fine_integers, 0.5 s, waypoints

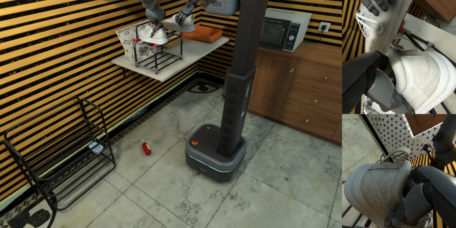R 457 -147 1140, 40 1 -91, -1 100 1, 72, tips 17 6 125, 28 95 126, 6 93 126, -17 91 121. L 585 28 1075, 41 -1 -91, 2 100 0, 73, tips 16 4 124, 27 -86 125, 6 -85 125, -16 -85 121. Base. Camera -563 1364 1642, 49 -63 -60, -80 -60 -2
45685,-14707,114038,-97,27260,143,7189,1700,553,12495,2796,9526,12631,560,9257,12556,-1657,9120,12070,58530,2797,107524,270,27220,-100,7261,1592,357,12437,2714,-8617,12492,560,-8490,12491,-1595,-8456,12147,0,0,0

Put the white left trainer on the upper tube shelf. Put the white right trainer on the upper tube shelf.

45734,-14709,114124,-97,27240,149,5687,1896,3830,12098,3096,9021,12732,360,7545,12454,-1669,9153,12072,58484,2724,107330,295,27261,-102,9600,1689,2316,11654,3046,-11640,11666,560,-11789,11843,-1887,-11722,11519,0,0,-3
